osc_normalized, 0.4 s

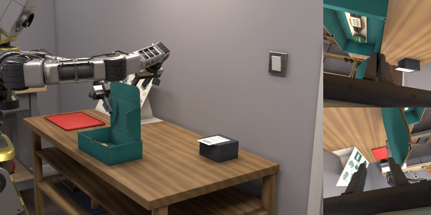R 558 1 1085, -11 69 -71, -99 -16 0, 45. L 485 133 956, 11 -67 -74, 99 15 1, 5. Base. Camera -173 -1682 1423, 43 87 -23, 90 -44 1

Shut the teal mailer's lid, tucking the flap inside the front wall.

[-0.243, 0.169, 0.011, 0.000, 0.000, 0.000, 0.19, 0.000, 0.000, 0.000, 0.000, 0.000, 0.000, 0.98, 0.000, 0.000, 0.000]
